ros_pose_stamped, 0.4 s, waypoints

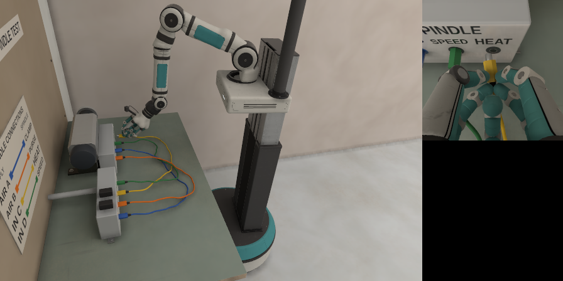R 626 -38 67, 68 11 -72, -48 -67 -56, 17, tips 0 -21 147, 19 -6 147, 6 6 144, 12 -17 93, -6 -3 143. Base. Camera 422 1256 904, -15 -82 -56, -99 14 7
pose: {position: {x: 0.6263, y: -0.0375, z: 0.0672}, orientation: {x: -0.858, y: 0.355, z: -0.317, w: 0.196}}
gripper: {position: 0.0173}
thumb: {thumb_x: 0.0000, thumb_y: -0.0207, thumb_z: 0.1468}
index: {index_x: 0.0193, index_y: -0.0065, index_z: 0.1470}
middle: {middle_x: 0.0063, middle_y: 0.0060, middle_z: 0.1436}
ring: {ring_x: 0.0121, ring_y: -0.0167, ring_z: 0.0934}
little: {little_x: -0.0058, little_y: -0.0027, little_z: 0.1427}
base: {forward: 0.0000, left: 0.0000, turn_left: 0.000}

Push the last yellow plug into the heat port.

pose: {position: {x: 0.6291, y: -0.0369, z: 0.0690}, orientation: {x: -0.864, y: 0.390, z: -0.279, w: 0.156}}
gripper: {position: 0.0022}
thumb: {thumb_x: 0.0000, thumb_y: -0.0206, thumb_z: 0.1468}
index: {index_x: 0.0192, index_y: -0.0065, index_z: 0.1470}
middle: {middle_x: -0.0001, middle_y: -0.0001, middle_z: 0.1389}
ring: {ring_x: 0.0121, ring_y: -0.0171, ring_z: 0.0940}
little: {little_x: 0.0019, little_y: 0.0007, little_z: 0.1373}
base: {forward: 0.0000, left: -0.0004, turn_left: 0.000}
